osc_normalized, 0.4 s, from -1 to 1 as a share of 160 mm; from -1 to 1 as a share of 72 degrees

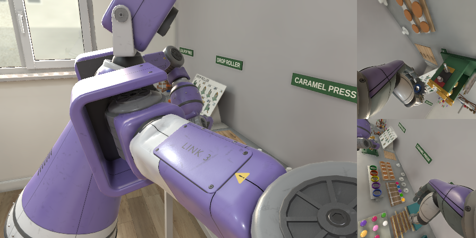R 425 -346 393, 0 0 -100, 76 65 0, 35, tips 15 22 124, 23 71 125, 6 72 125, -10 40 66. L 413 387 201, 0 100 0, -94 0 34, 35, tips 15 -21 124, 25 -71 125, 6 -71 125, -10 -43 56. Base. Camera -27 -569 592, 33 88 -35, 94 -35 1

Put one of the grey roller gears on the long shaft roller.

[0.000, 0.000, 0.000, 0.000, 0.000, 0.000, 0.29, 0.000, 0.000, 0.000, 0.000, 0.000, 0.000, 0.000, 0.000, 0.000, 0.000, 0.000, 0.000, -0.017, -0.016, -0.499, 0.002, 0.000, -0.004, 0.58, 0.000, 0.000, 0.000, 0.000, 0.000, 0.000, 0.000, 0.000, 0.000, 0.000, 0.000, 0.000, 0.000, 0.000, 0.000]
